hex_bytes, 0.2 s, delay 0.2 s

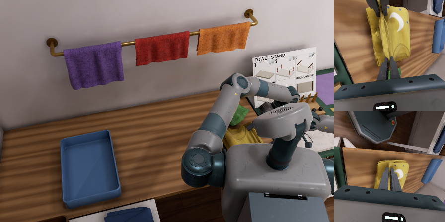R 469 1223 874, -62 78 -6, -75 -62 -24, 7. L 428 1224 1020, -60 79 -13, -76 -62 -21, 7. Base. Camera 2099, 0 73 68, 100 0 0

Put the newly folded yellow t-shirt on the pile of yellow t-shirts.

7FC81A809800800800BF180480E803800800800BDC800800800
